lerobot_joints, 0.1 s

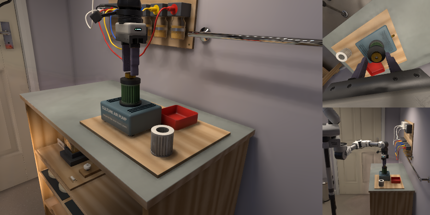R joints -56 94 83 111 83 95 156, 699 0 178, 0 0 -100, 52 85 0, 52. Torso joints 652. Camera 211 -383 294, 82 46 -35, 51 -86 4
{"j1.pos": -55.9, "j2.pos": 94.3, "j3.pos": 82.6, "j4.pos": 111.3, "j5.pos": 83.2, "j6.pos": 95.1, "j7.pos": 155.6, "grip.pos": 47, "t1.pos": 652.1}

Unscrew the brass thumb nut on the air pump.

{"j1.pos": -55.9, "j2.pos": 93.5, "j3.pos": 83.7, "j4.pos": 111.6, "j5.pos": 84.3, "j6.pos": 94.4, "j7.pos": 157.2, "grip.pos": 47, "t1.pos": 652.2}
